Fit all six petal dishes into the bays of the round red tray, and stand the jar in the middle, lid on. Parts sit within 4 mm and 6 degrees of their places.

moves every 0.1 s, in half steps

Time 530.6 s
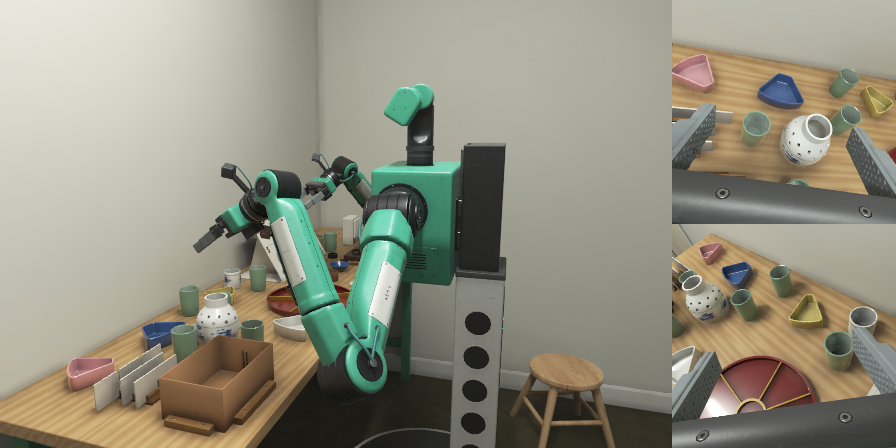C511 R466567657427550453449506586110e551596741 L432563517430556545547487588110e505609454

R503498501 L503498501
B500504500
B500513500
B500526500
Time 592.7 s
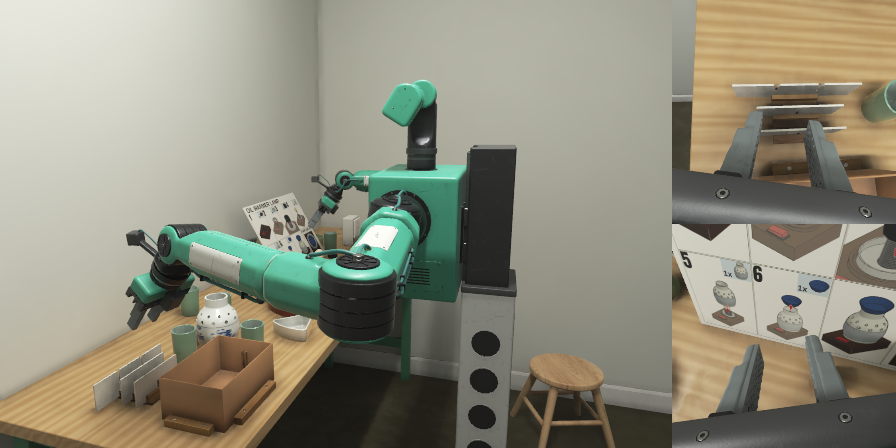C511 R474596718438579497494500600036e600556716 L405595483447579532551500586036e505557405

B487433500
B486431500
B486431501
B486430501
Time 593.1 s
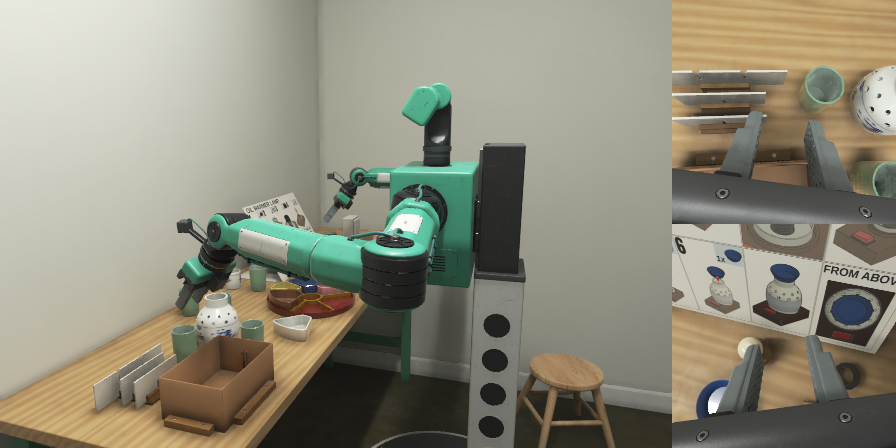C511 R489596745438579496494500600036e614556742 L420595509447579532551500586036e520557431

B487431501
B487433500
B487435500
B488440500
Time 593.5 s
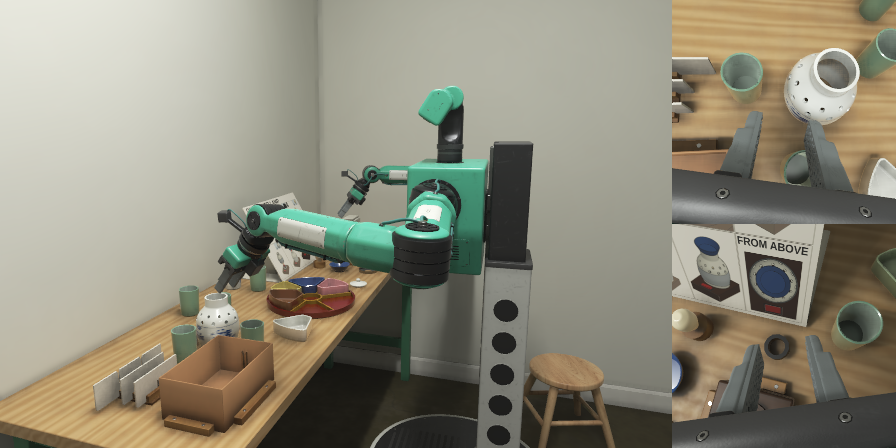C511 R503596770438579496494500600036e628556768 L434595535447579531551500586036e535557457

B489444501
B490449501
B491456501
B492463500
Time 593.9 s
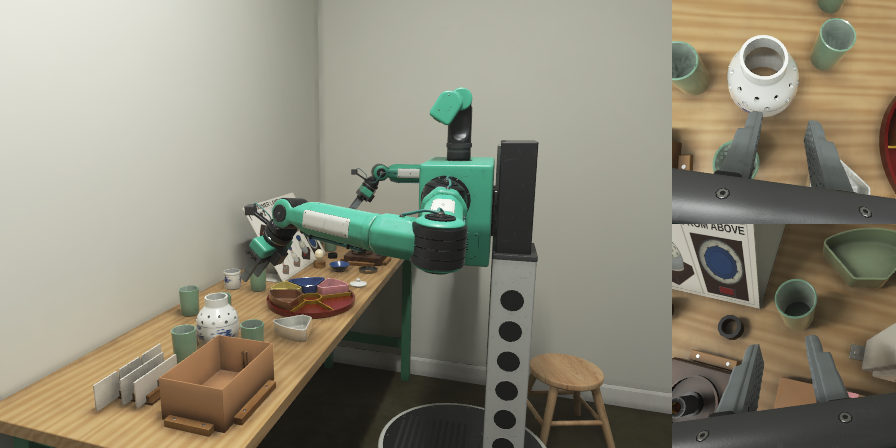C511 R513596789438579496494500600036e639556788 L445595553447579531551500586036e546557476

B494470500
B496479500
B498487500
hold
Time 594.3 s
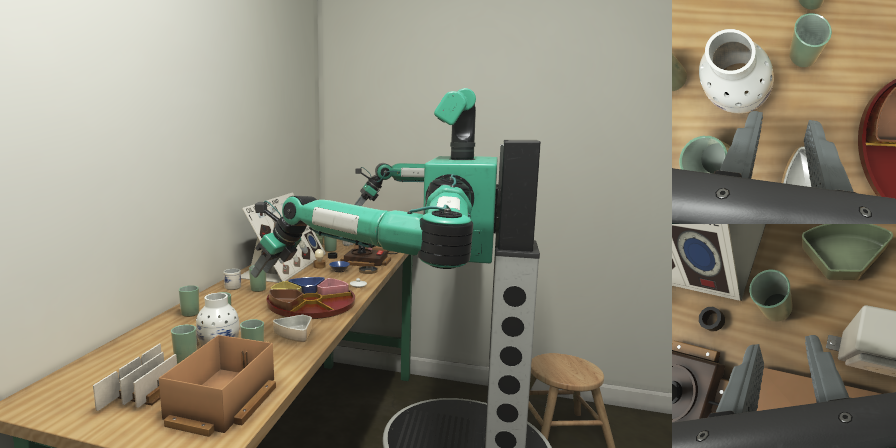C511 R517596796438579496494500600036e644556797 L449595560447579531551500586036e551557485

hold
hold
hold
hold
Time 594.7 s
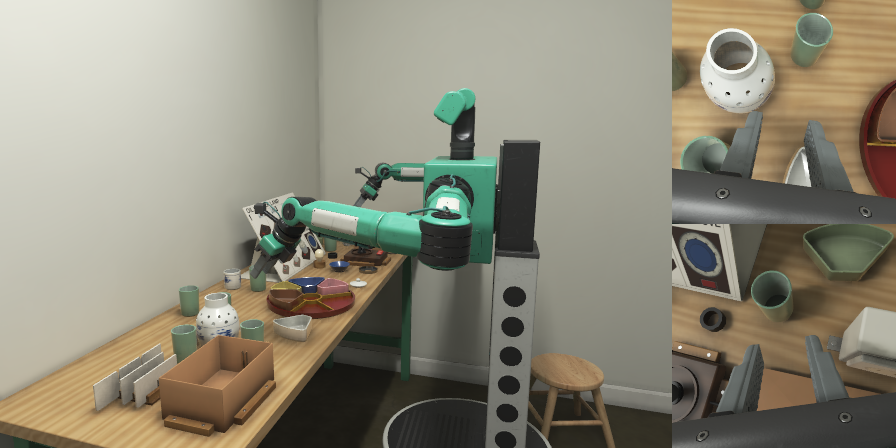C511 R517596795439579496494500600036e644556797 L448595560447579531551500586036e551557485

hold
hold
hold
R494498507500506500500
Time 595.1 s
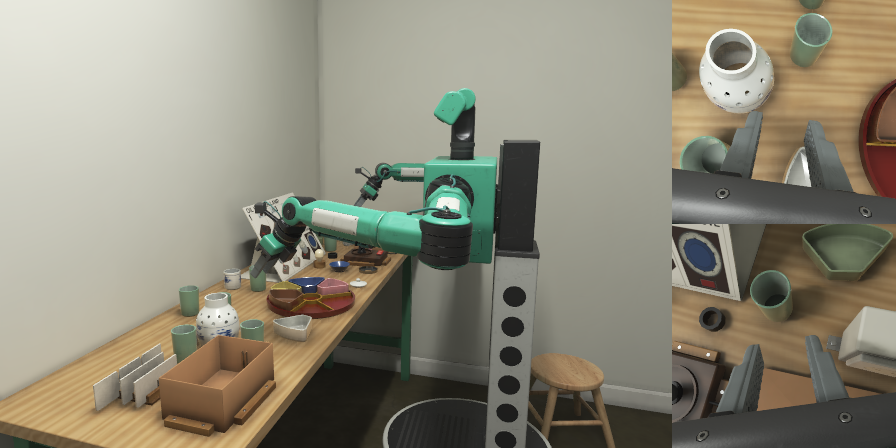C511 R517596796438579496494500600036e644556797 L448595560447579531551500586036e551557485

R483500516500512500500
R469504532501522497500
R457506544500530496500
R448504550500536496500
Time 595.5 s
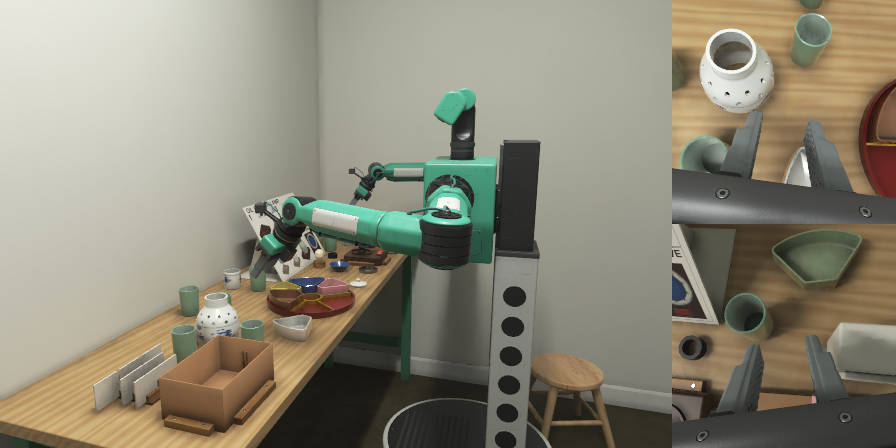C511 R510597802440580505509500600036e636555799 L448595560447579531551500586036e551557485

R449504552500538496500
R450504554501538497500
R450504554501536497500
R449504552498536496500
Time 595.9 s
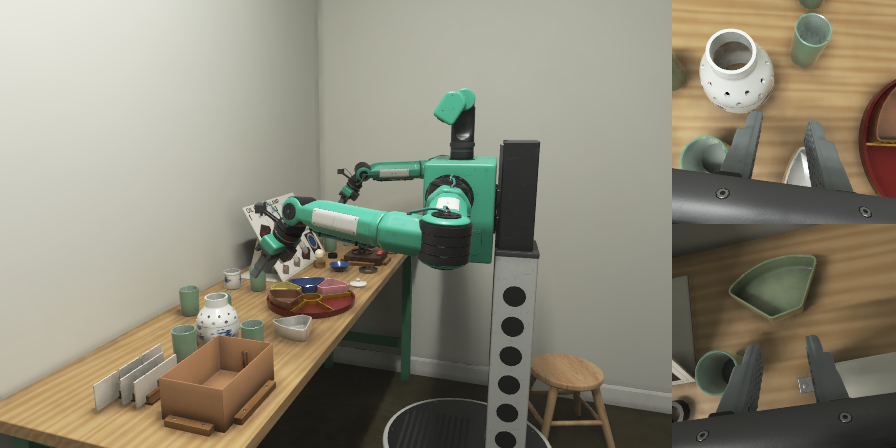C511 R497598815447582522539500592036e621552802 L448595560447579531551500586036e551557485

R451504551498538496500e420482504
R451504551499538498500
R451502551501536497500
R455504545498534496500
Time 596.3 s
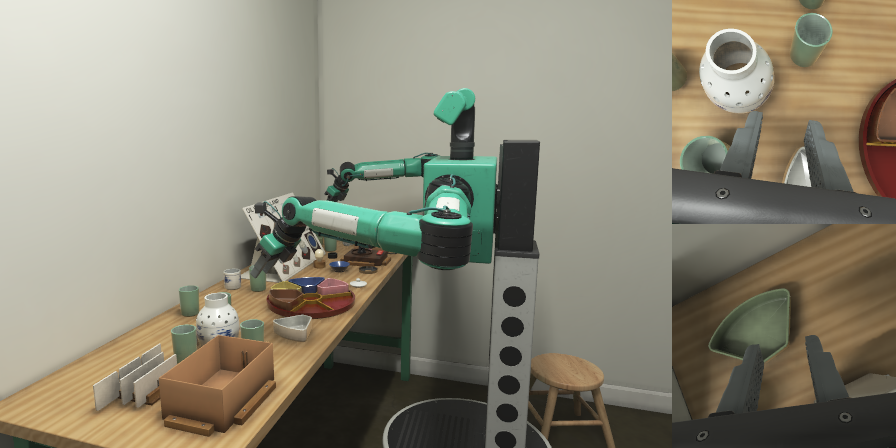C511 R486600826457584534562500578036e605549802 L448595560447579531551500586036e551557485

R461502540499530498500
R473500528499522498500
R486500517500514500500
R494498507500506500500
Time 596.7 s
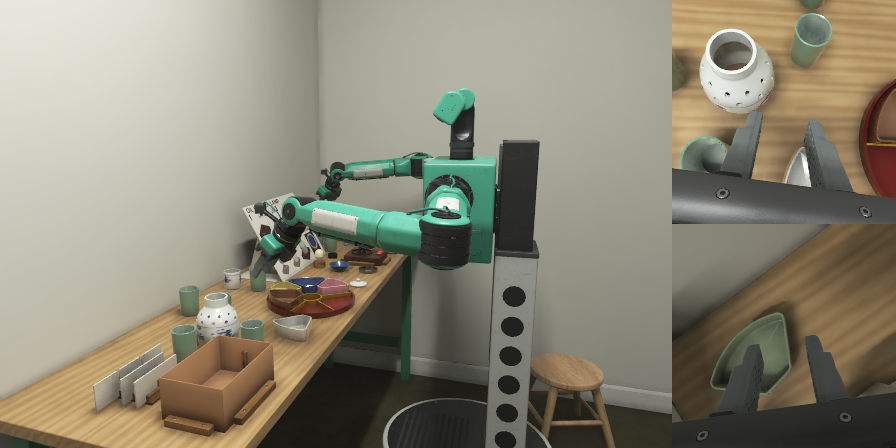C511 R480600831463585538573500569036e593548800 L448595560447579531551500586036e551557485

hold
R502498499
hold
R503502501
R501514502
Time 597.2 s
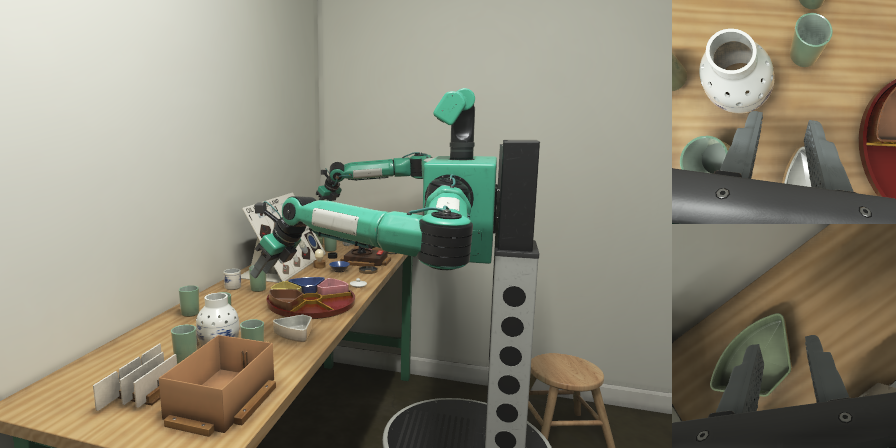C511 R480601831464585538573500568036e593548800 L448595560447579531551500586036e551557485

R495532504
R490560507497500499500
R485582511497502497500e464520493
R484588512497502497500e458522491
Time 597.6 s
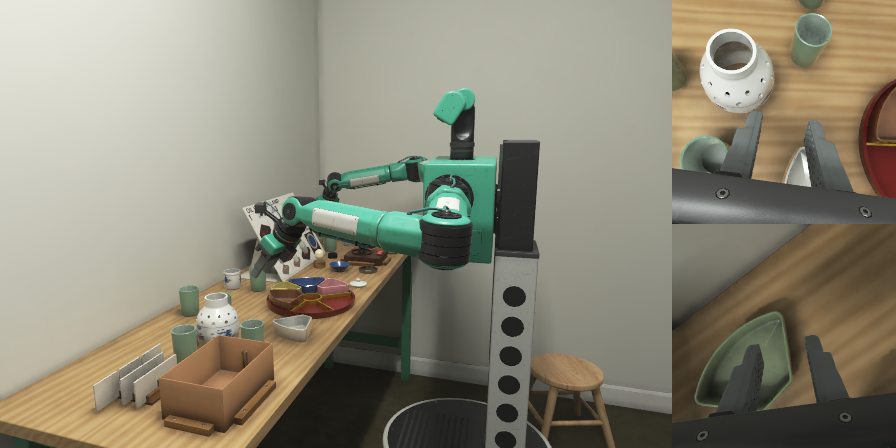C511 R477615833465586537574500568036e588552799 L448595560447579531551500586036e551557485

R485578511497500497500
R492556506
R496532502
R501512502
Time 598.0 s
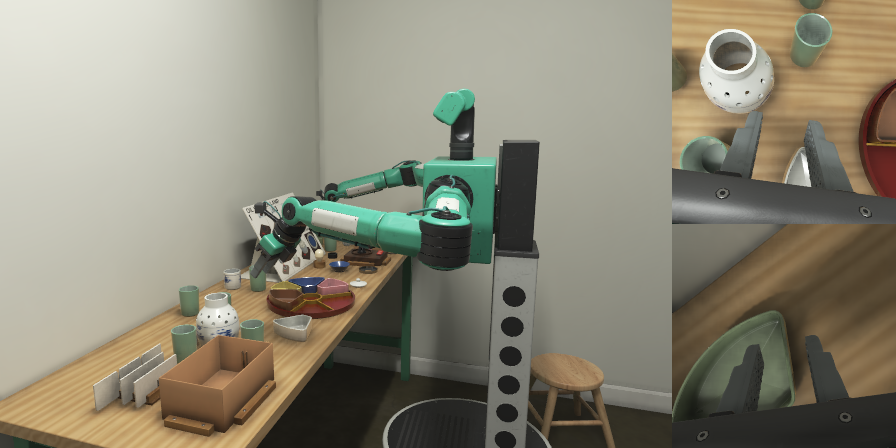C511 R475626834466587536574501568036e583556798 L448595560447579531551500586036e551558485

hold
R502498499
hold
R502500499
R502506499499502498500
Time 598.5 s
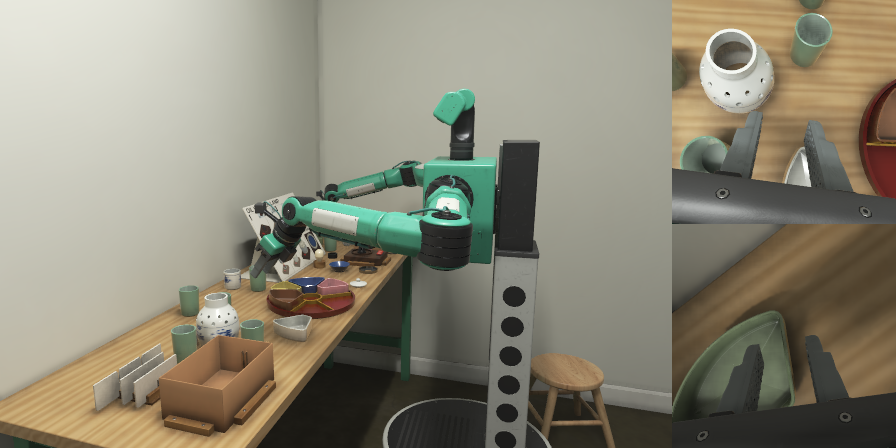C511 R475627834466587536574501568036e583556798 L448595560447579531551500586036e551558485

R502516499
R499526498
R500532500
R502526499
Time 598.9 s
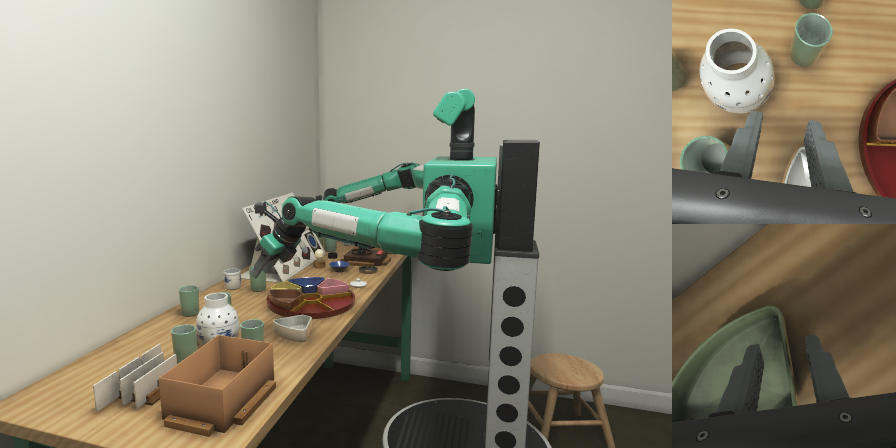C511 R475633834467587536574500567036e581559797 L448595560447579531551500586036e551558485

R504516500
R502506499
hold
R502498499
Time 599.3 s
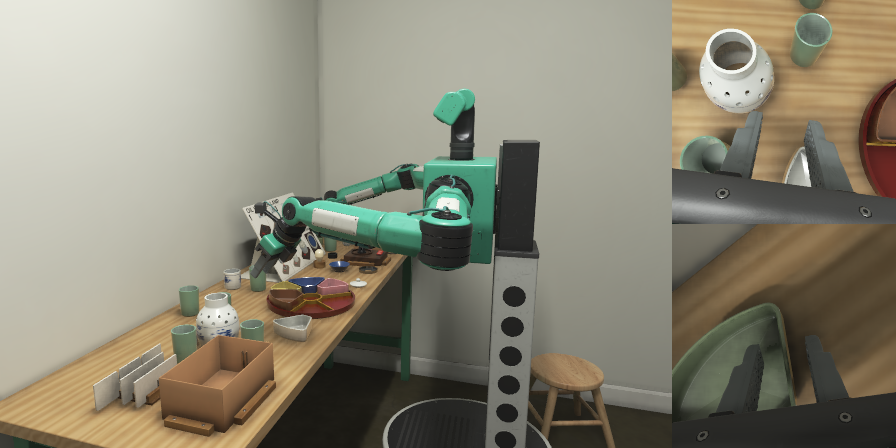C511 R475635834467587536574500567036e580560797 L448595560447579531551500586036e551558485

R502498499500500500464
hold
R502498499
hold
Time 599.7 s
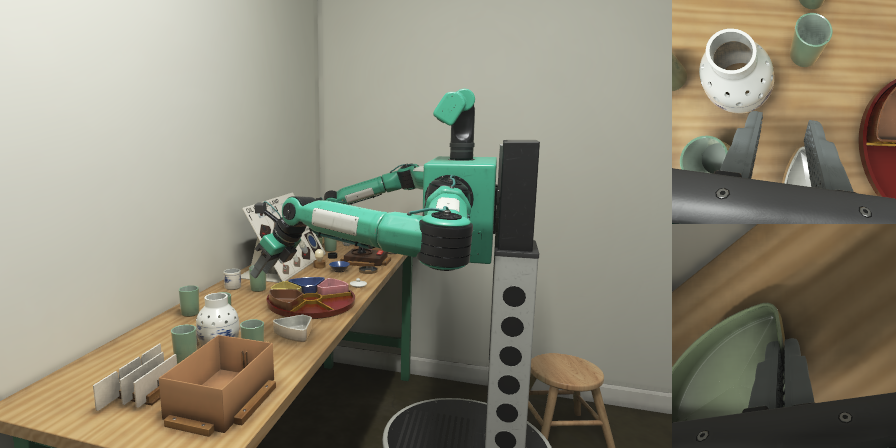C511 R475635834467587536574500567003e581560797 L448595560447579531551500586036e551558485

hold
hold
R503482501
R504460498
R506428493
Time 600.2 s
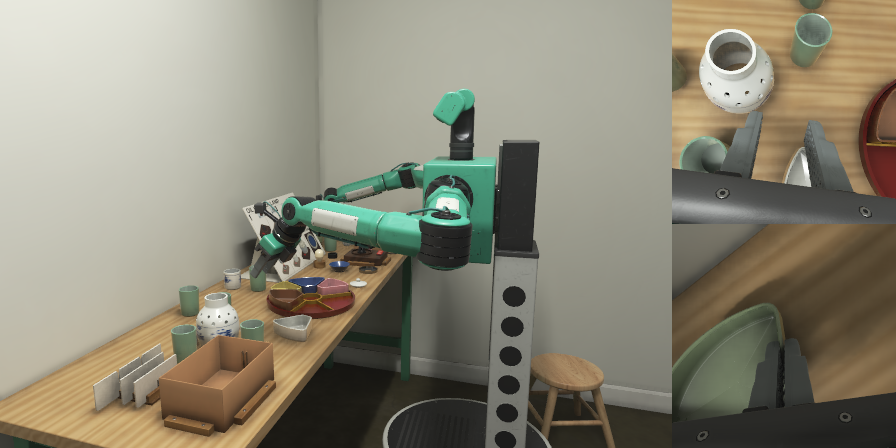C511 R475630834468587536574500567003e581558797 L448595560447579531551500586036e551558485

R512404488499496503500
R521396475498492501500e537460509
R533400461498490501500e549462511
R542412443500486500500e558472511
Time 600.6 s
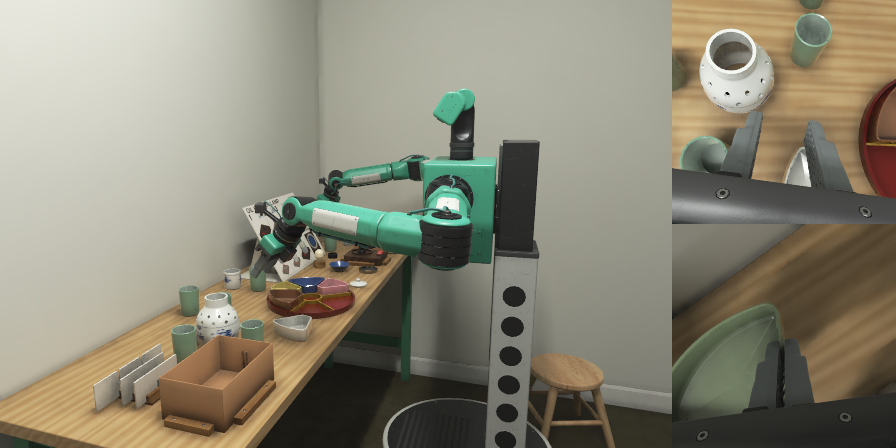C511 R480609828465587534570501572003e590551800 L448595560447579531551500586036e551558485

R553430429500482500500e569484510
R558448416498478501500e574488508
R558464407498474501500e571496505
R552478399497470499500
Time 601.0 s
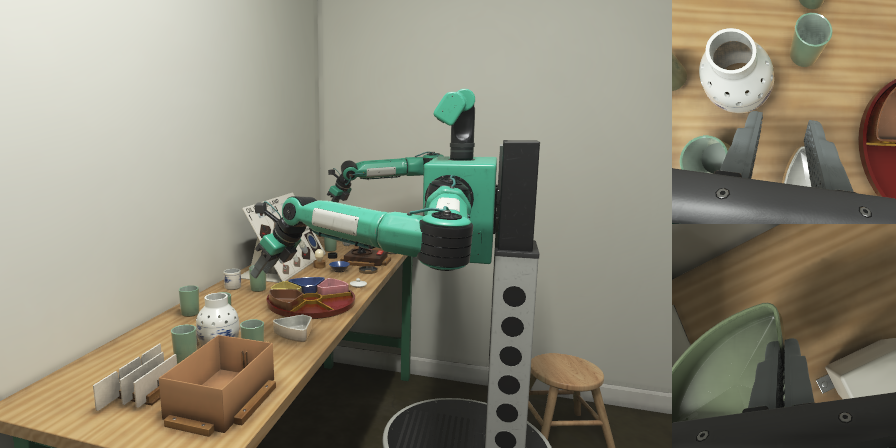C511 R492599810459587528556500583003e606548802 L448595560447579531551500586036e551558485

R550488393499466498500
R542498390498464501500
R536502387498462501500
R526506385497462499500
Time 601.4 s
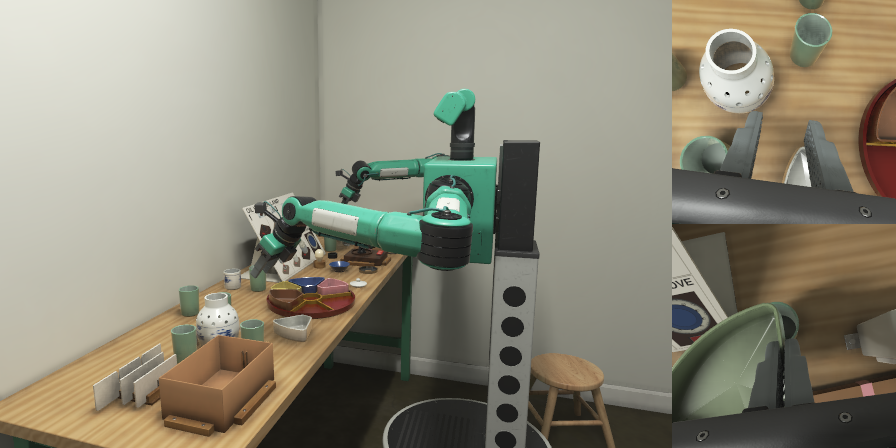C511 R501598787453587516532500595003e617550802 L448595560447579531551500586036e551558485

R520508385497462499500
R512510387498460501500
R504508390500460500500e478494501
R497508393500460500500e466492502
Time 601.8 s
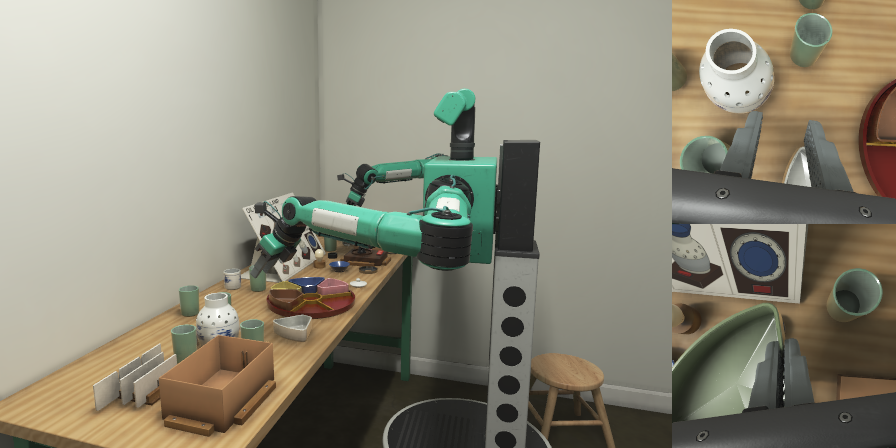C511 R503600763451587503504499600003e615550802 L448595560447579531551500586036e551558485

R494508397498460501500e458492500
R492508396497460499500e449494499
R489506399497460499500e441490496
R486506398498460501500
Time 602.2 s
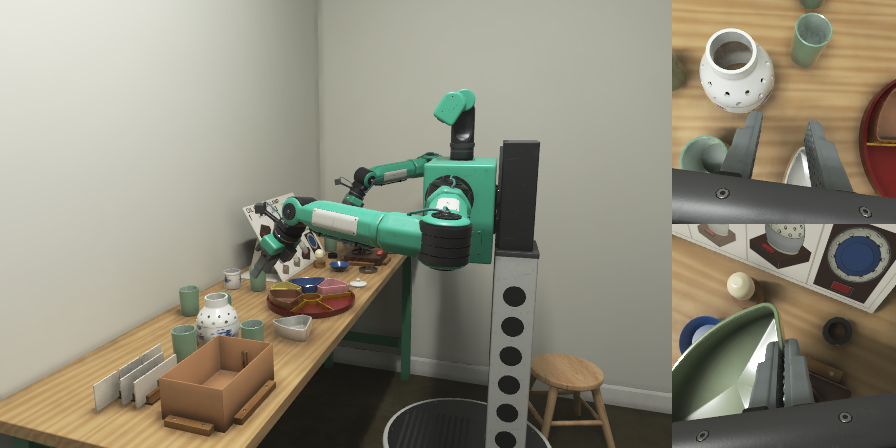C511 R501603742453587488475500597003e605549802 L448595560447579531551500586036e551558485

R485506401498460501500
R486508403500460500500
R484506404500460500500
R483508402500462500500e416492481
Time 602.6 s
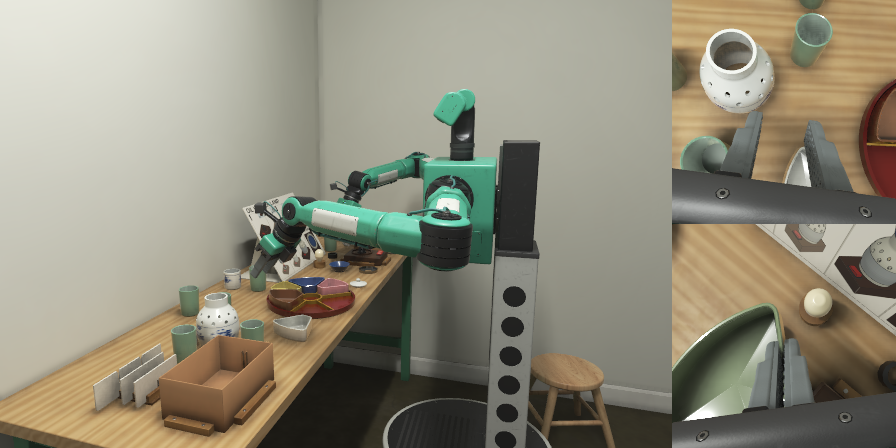C511 R498604720458587475448499585003e590548799 L448595560447579531551500586036e551558485

R484506404498462501500e416492475
R486506403498460501500
R487506405498462501500
R487506405500462500500
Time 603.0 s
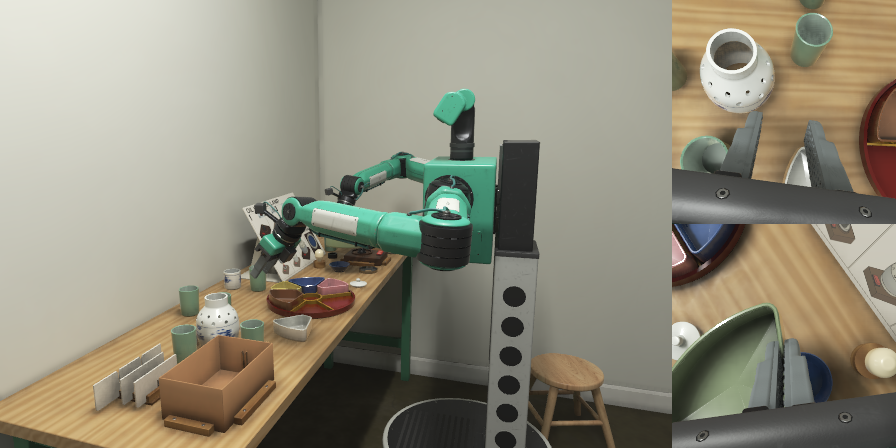C511 R494606699467587464426499567003e572547793 L448595560447579531551500586036e551558485

R487506405500460500500e415502460
R489508404499460498500e415506453
R491508405498462501500e419508449
R491506405498462501500e422508446
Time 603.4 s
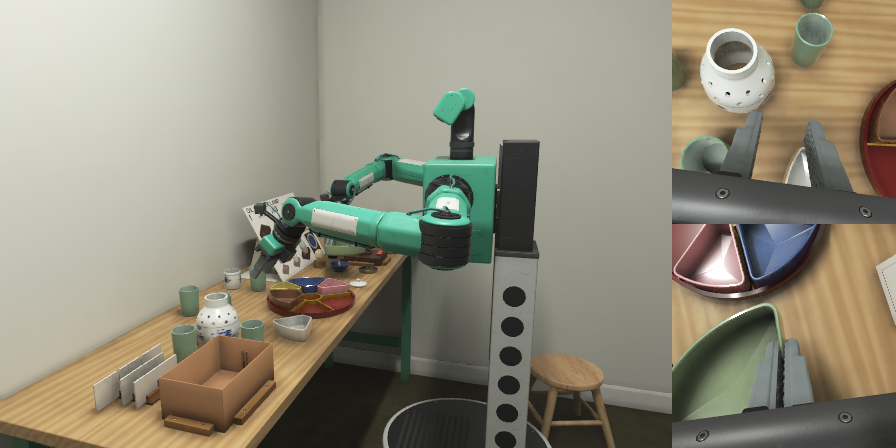C511 R492609678479587456409499542003e554548783 L448596560447579531551500586036e551557485

R492506407498462501500
R494504406500460500500
R496506405500460500500
R496506405500462500500
